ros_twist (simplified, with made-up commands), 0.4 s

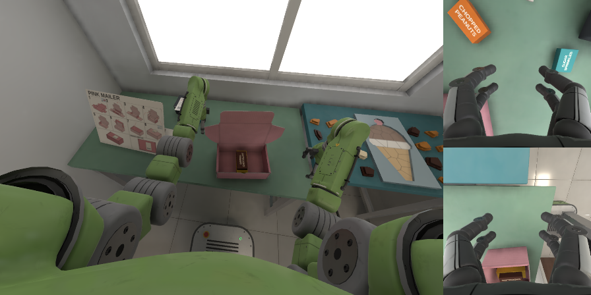R 439 -362 925, 0 0 -100, -100 0 0, 81, tips 19 -49 147, 18 48 147, -18 49 147, -18 -49 147. L 643 184 897, 0 9 -100, 100 7 0, 72, tips 19 44 147, 18 -44 147, -18 -43 147, -18 44 147. Base. Head 6 58. Camera 101 6 1560, 53 6 -85, 11 -99 0

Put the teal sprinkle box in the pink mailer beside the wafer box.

right_twist: {linear: {x: 0.000, y: 0.000, z: 0.000}, angular: {x: 0.00, y: -0.01, z: 0.00}}
right_gripper: {position: 0.082}
right_thumb: {thumb_x: 0.000, thumb_y: 0.000, thumb_z: 0.000}
right_index: {index_x: 0.000, index_y: 0.000, index_z: 0.000}
right_middle: {middle_x: 0.000, middle_y: 0.000, middle_z: 0.000}
right_ring: {ring_x: 0.000, ring_y: 0.000, ring_z: 0.000}
left_twist: {linear: {x: -0.001, y: 0.000, z: 0.000}, angular: {x: 0.00, y: 0.00, z: 0.00}}
left_gripper: {position: 0.072}
left_thumb: {thumb_x: 0.000, thumb_y: 0.000, thumb_z: 0.000}
left_index: {index_x: 0.000, index_y: 0.000, index_z: 0.000}
left_middle: {middle_x: 0.000, middle_y: 0.000, middle_z: 0.000}
left_ring: {ring_x: 0.000, ring_y: 0.000, ring_z: 0.000}
cmd_vel: {linear: {x: 0.134, y: 0.061}, angular: {z: -0.043}}
head: {pan: 0.00, tilt: 0.00}
